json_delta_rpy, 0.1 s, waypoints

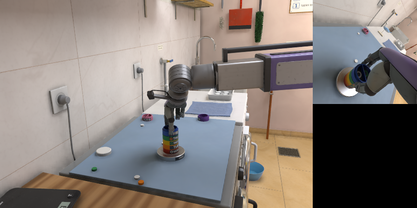R 636 235 965, 3 3 -100, 64 -77 0, 49, tips 16 14 122, 24 77 123, 6 78 122, -8 29 65, -17 31 56. Base. Camera 162 930 1307, 58 -76 -28, -80 -60 -4

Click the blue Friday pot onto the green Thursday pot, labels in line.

{"arm": {"position": {"x": -0.7, "y": 0.2, "z": -4.9}, "rotation": {"roll": 0.0, "pitch": 0.1, "yaw": 0.0}, "grip": 0.37, "thumb": {"thumb_x": 3.5, "thumb_y": 43.1, "thumb_z": -16.5}, "index": {"index_x": -3.0, "index_y": -25.1, "index_z": -5.5}, "middle": {"middle_x": -1.0, "middle_y": -22.1, "middle_z": -6.5}, "ring": {"ring_x": -0.2, "ring_y": 0.0, "ring_z": -0.8}, "little": {"little_x": 0.5, "little_y": -0.4, "little_z": 1.1}}, "base": {"forward": 0.1, "left": -0.4, "turn_left": 0.0}}
